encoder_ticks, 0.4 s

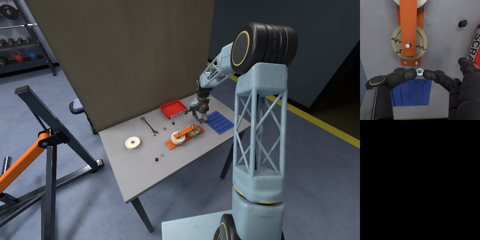R joints 13 36 12 100 -7 42 -23, 751 -45 77, 5 3 -100, 90 42 6, 12, tips 0 -19 158, 30 100 174, 0 16 160, -30 100 174. Torso joints 483. Camera 22 191 789, 72 -11 -69, -15 -99 0
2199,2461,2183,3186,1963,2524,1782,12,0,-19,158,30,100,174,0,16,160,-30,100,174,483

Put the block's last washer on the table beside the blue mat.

2236,2535,2187,3143,1965,2453,1736,0,0,-17,157,30,100,174,0,10,157,-30,101,174,483
